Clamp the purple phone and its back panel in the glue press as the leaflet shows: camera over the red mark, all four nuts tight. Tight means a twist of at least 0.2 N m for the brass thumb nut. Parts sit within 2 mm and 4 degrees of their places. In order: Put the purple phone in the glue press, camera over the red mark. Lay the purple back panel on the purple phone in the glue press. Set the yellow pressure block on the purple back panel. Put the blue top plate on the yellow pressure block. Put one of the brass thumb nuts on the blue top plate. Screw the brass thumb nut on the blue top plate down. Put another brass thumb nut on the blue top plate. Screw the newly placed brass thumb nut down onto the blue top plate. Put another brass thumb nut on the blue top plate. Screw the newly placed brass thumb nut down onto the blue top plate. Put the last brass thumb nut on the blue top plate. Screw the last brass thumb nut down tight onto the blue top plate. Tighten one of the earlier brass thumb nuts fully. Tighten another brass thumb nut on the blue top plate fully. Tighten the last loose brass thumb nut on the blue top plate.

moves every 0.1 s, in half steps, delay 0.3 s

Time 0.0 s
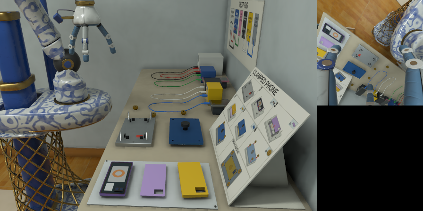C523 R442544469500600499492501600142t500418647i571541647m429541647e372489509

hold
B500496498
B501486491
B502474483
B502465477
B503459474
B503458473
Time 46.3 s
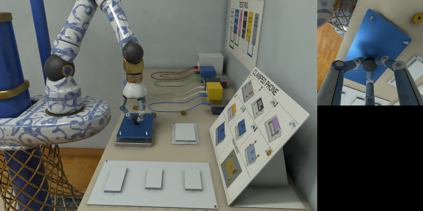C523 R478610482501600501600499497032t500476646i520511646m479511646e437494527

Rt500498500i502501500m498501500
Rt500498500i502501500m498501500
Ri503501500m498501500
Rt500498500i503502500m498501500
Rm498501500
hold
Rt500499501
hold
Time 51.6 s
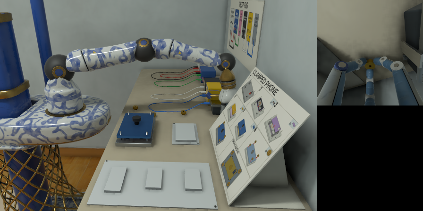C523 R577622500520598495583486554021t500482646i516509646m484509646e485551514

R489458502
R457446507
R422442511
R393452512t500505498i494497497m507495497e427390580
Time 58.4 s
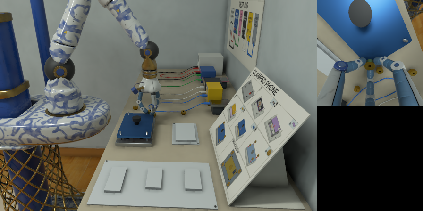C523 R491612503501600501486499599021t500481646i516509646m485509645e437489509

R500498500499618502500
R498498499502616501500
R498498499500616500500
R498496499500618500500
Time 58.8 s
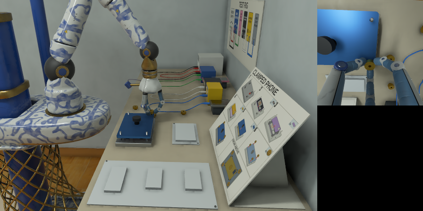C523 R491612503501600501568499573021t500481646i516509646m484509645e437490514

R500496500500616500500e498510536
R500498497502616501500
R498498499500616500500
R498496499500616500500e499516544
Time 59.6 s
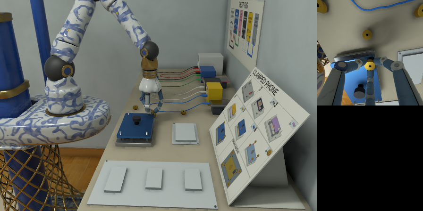C523 R491612503501600501556500417021t500482646i516509646m485510645e437495530

R500498500501616498500
R500496500501616498500
R500496500500612500500t500505498i493497497m505496497
R500498500500590500500t500502499i498499499m502498499e504534541
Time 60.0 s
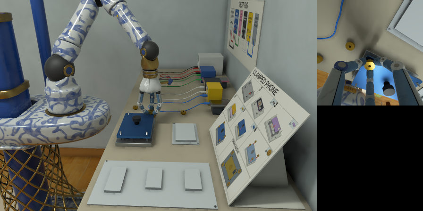C523 R491612503501600501471501404021t500481646i515509646m484509646e438502541

R500498500500564500500t500499500i501500500m500499500
R500498500500532500500t500498500i501500500m499500500
R500498500500510500500t500497500i502501500m498500500
Rt500497500m498500499
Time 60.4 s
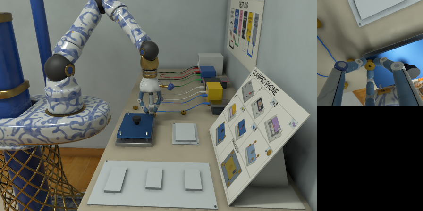C523 R491612503501600501413501450022t500482646i515510646m483510646e438509549

Ri502501499m498500499
R500500500500490500500
R500500500500452500500t500499500i502501500
R499500502500410500500t500498501i502501501m499501501
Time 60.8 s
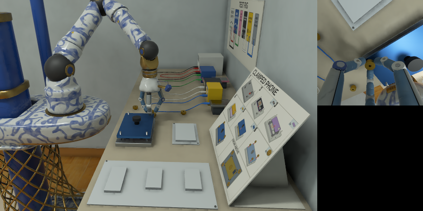C523 R491612503501600501409501459027t500478646i517511646m481511646e438509549

R497500500500392500500i502501501e494466458
R498500499499388502500m499501501
R500500500497388500500
R500500500498388499500i501500500
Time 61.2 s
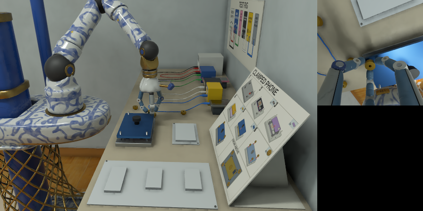C523 R491612503501600501437502422030t500477646i519512646m480511646e438503543

R500500500500388500500
R500498500500388500500e498478456
R500498500500388500500
R499500502500388500500
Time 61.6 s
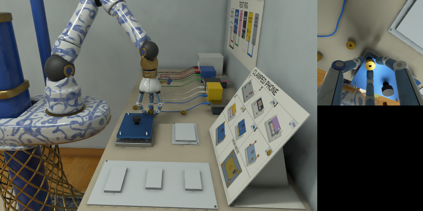C523 R491612503501600500518500402032t500476647i520512646m479512647e437496532

R500500500500388500500
R500500500500388500500e500488467
R500498500500388500500
R500500500500388500500
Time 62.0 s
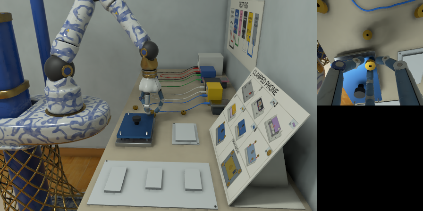C523 R491612503501600501586499449032t500476647i521512646m479512647e436492522

R500500500500388500500
R500500500500388500500
R500498500500388500500e499496479
R500500500500390500500
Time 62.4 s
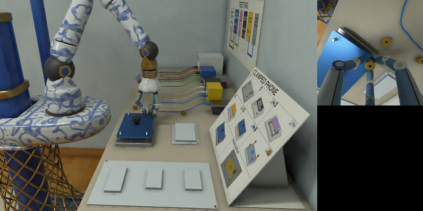C523 R491612503501600501595499532032t500476647i521512646m479512647e437490515

R499500502500388500500
R500500500500388500500
R500500500501388498500
R500500500501388498500
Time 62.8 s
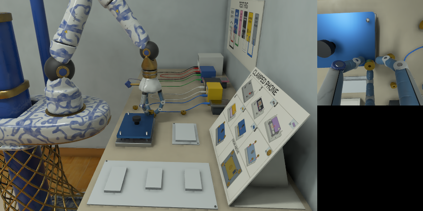C523 R491612503501600501537499593032t500476647i521512646m479512647e437489510

R498498499498388499500e500496487
R500498500498388499500t500503500i498499500m503499500
R499500502501388498500t500509500i493496500m507496500
R500500500501398498500t500505500i497498500m503498500
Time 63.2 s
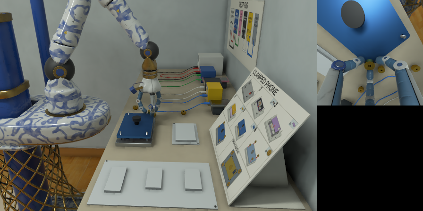C523 R491612503501600501454499589032t500476647i521512646m479512647e437489506

R500500500500438500500t500504498i495497498m505497498
R499500502500488500500t500506496i493496496m508496496
R500500500500548500500i493495496m507496496
R500498500500594500500i495496497m505497497
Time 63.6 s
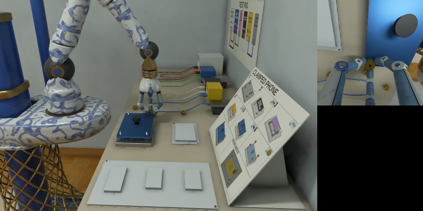C523 R491612503501600501405501531023t500480647i517510647m483509647e437488502

R500498500500612500500i494497497m505496497e496502525
R500498500500616500500t500507497i493497497m505495497
R500498500500616503500i492496496m506494496
R498498499500618503500
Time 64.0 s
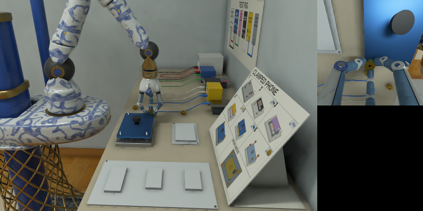C523 R491612503501600501427500568021t500481646i516509645m486509645e437489505

R498498499500618500500
R497498500500618500500i493496497
R498498499500618500500e498504529
R498498499502616501500
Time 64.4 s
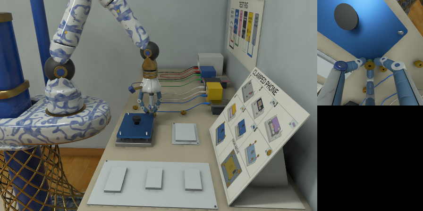C523 R491612503501600501508499600020t500481646i516509645m485509645e437489509

R497498500502616501500
R497498500500616503500
R497498500499618502500e499510537
R498498499500618500500
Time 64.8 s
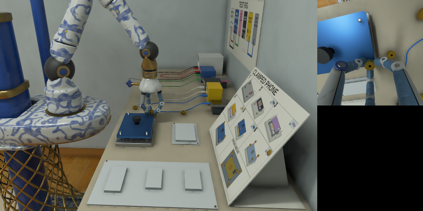C523 R491612503501600501583498556020t500481646i515510645m485509645e437490515

R499498502500616500500i494494496m507493495
R499498502500616500500e500514540
R499498502500618500500
R500496500500616500500
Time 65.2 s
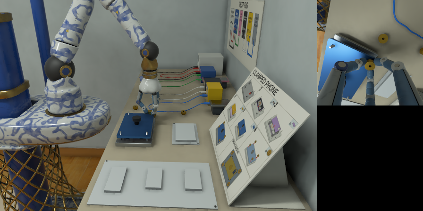C523 R491612503501600501596499471020t500482646i515510646m485510645e437493523

R500496500500616500500e501522548
R499498502501616498500
R499498502501618498500e501530551
R500496500502616501500m507492496
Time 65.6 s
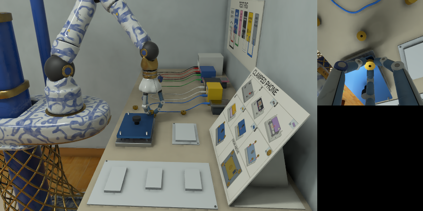C523 R491612503501600501537500407020t500482646i516509645m485509645e437497533

R502496501500616500500
R502496501500614500500t500504498i494497497m505494497
R500496500501590498500t500501499i498499499m502498499e504532538
R501498498500562500500t500499500i501500500m500500499
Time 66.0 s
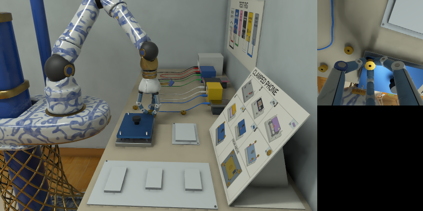C523 R491612503501600501450501413021t500482646i516509645m485510645e438504543

R501498498500532500500t500499500m499500499
R502498501500510500500t500498500i502501500m499500499
R500500500t500497500i502501500m499500500
Rt500498500i502501500m499500500
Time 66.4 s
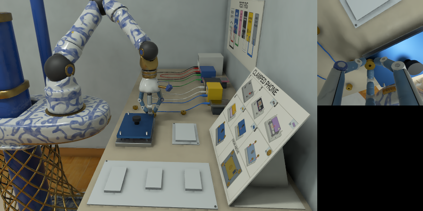C523 R491612503501600501410501457023t500481646i517510646m484511645e439509549

hold
hold
R498500499500452500500
R498500499500406500500
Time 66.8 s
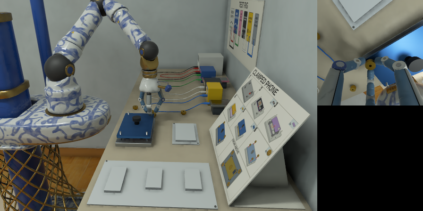C523 R491612503501600501409501458028t500478646i519511646m482512645e438509550

R498500499500390500500t500499500m499500500
R500500500498388499500t500498501i501501501m498500501e494468458
R500500500498388499500
R499500502499388502500m498501501
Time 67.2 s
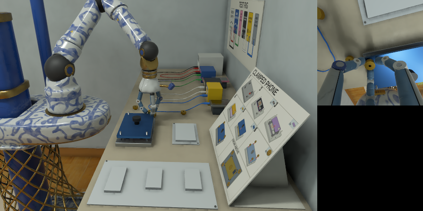C523 R491612503501600501446502416028t500478646i519511646m482511645e438503542

R500498500499388502500t500499500i501500500
R500498500500388500500i501500500
R500500500500388500500e497480458
R500500500500388500500
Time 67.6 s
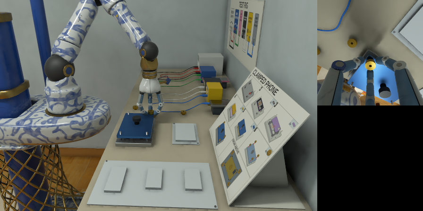C523 R491612503501600501529500404031t500476647i520512647m480512646e437497532

R500498500500390500500
R500498500500390500500
R500500500500388500500e500490470
R500500500500388500500
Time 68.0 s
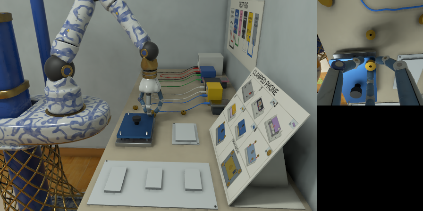C523 R491612503501600501591499459032t500476647i521512647m480512646e437492523

R499500502500388500500
R500500500500388500500
R500498500500390500500e500496477
R500498500500388500500
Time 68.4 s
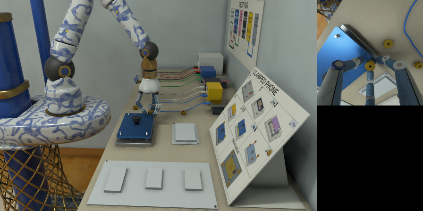C523 R491612503501600501590499543032t500476647i521512647m480512646e437490516

R499500502500388500500
R500500500500390500500
R500500500501388498500
R500500500501388498500e501498483
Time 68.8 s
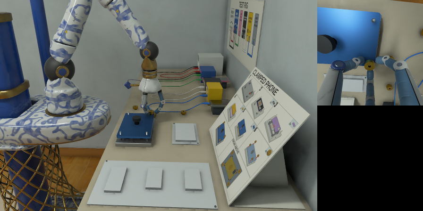C523 R491612503501600501527499596032t500476647i521512647m480512646e437489510

R500500500500388500500
R500498500498388499500t500503500i497499500m501499500
R500498500500388497500t500508500i493496500m506496500
R500500500501396498500t500505500i497498500m503498500
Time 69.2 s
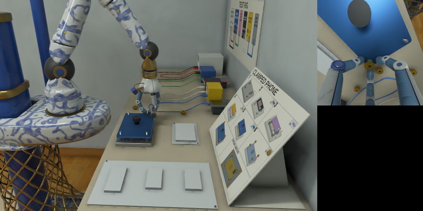C523 R491612503501600501445500583032t500476647i521512647m480512646e437489506

R500500500500438500500t500504498i495497497m505497498
R500500500500490500500t500506496i492495495m507496496
R499500502500548500500m507496496
R500498500500592500500t500505498i493496497e499500522
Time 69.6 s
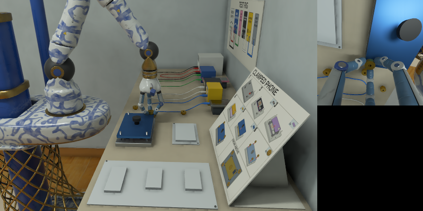C523 R491612503501600501404501528023t500480647i517510646m483510646e437489502

R500498500502612501500
R500498500502618501500t500506497i492496496m506495497
R498498499499618502500
R497498500499616502500
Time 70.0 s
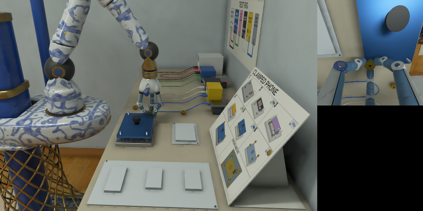C523 R491612503501600501435500576021t500481646i516509645m485509645e437489505

R498498499500618500500
R498498499502618501500e499504527
R498498499502616501500
R497498500499616502500
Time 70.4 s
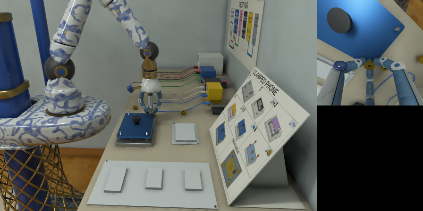C523 R491612503501600501519499598021t500481645i515509645m484509645e437489509

R497498500499618502500
R497498500502618501500t500506498i494495497m508495496
R497498500502616501500e499508532
R497498500500616500500
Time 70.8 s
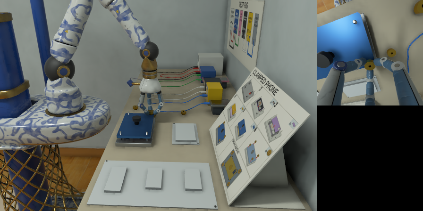C523 R491612503501600500589499547021t500481645i515509645m484509645e437490516

R499498502500618500500
R498498499502618501500e501514541
R499498502500616500500
R499500502500616500500
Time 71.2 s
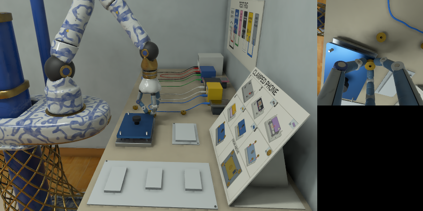C523 R491612503501600501591499460021t500482645i515510646m485510645e437492523

R500498500500616500500
R500498500500616500500t500504498i492495496m507493496e501526551
R500498500501618498500
R500498500501616498500
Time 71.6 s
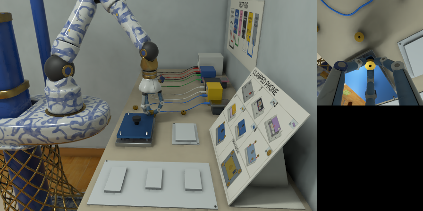C523 R491612503501600501526501404021t500482645i516509646m485510645e437497532

R500498500500616500500e504538551
R502498501500612500500t500504498i494497497m505495497
R502498501500590500500t500502499i498499499m502499499
R501498498501562498500t500499500i501500500m500501500
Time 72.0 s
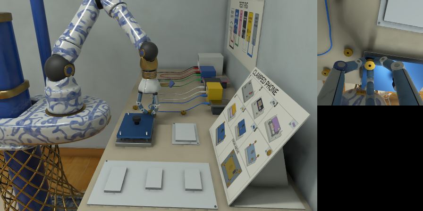C523 R491613503501600501441501419021t500481646i516509646m485509645e438504543

R500498500500532500500i501501500m499501500
R500498500500512500500t500498500i502501500m498500500
Rt500498500i502501500
hold
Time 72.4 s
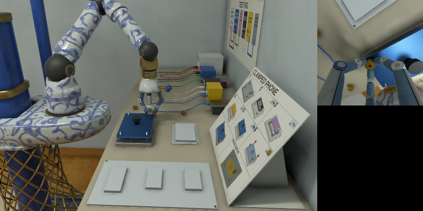C523 R491612503501600501409501458024t500480646i517509646m484511646e438508549

R500500500500490500500
R500502500500452500500t500499500i502501500m499501500e501488486
R500500500499410502500t500498500m498501500
R498500499499392502500t500498501i502501501m497501501
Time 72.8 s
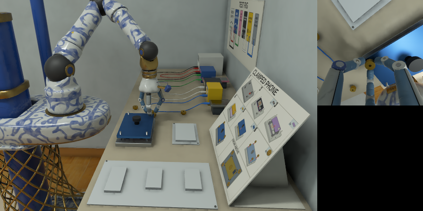C523 R491612503501600501413502452027t500478646i519510646m482511646e438508549

R498500499500388500500i501501501
R500498500500386500500e495468454
R500498500500388500500
R500500500500388500500
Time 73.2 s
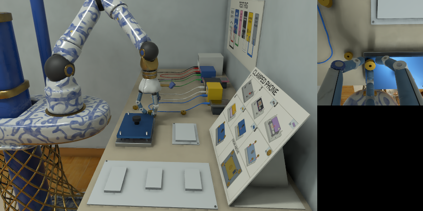C523 R491613503501600501465501406032t500476646i521512647m480512646e438501540

R500500500500388500500
R500498500498388499500e497480460
R500498500498390499500
R499500502500388500500
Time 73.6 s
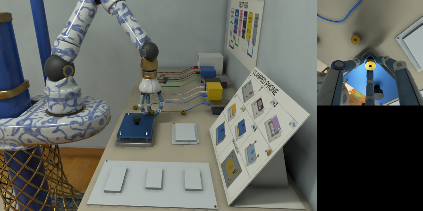C523 R491613503501600501549501413032t500476647i521512647m479512646e437495529

R500500500500388500500
R500500500500388500500e499492469
R500498500500388500500
R500498500500390500500
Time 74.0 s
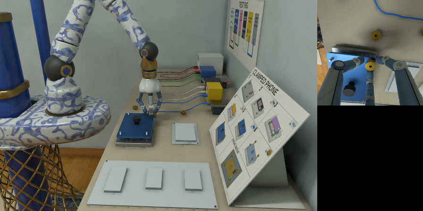C523 R491612503501600501598499480032t500476647i521512647m479512646e437492521

R500500500500388500500
R500500500500388500500
R500500500500390500500e502496481
R500500500500388500500
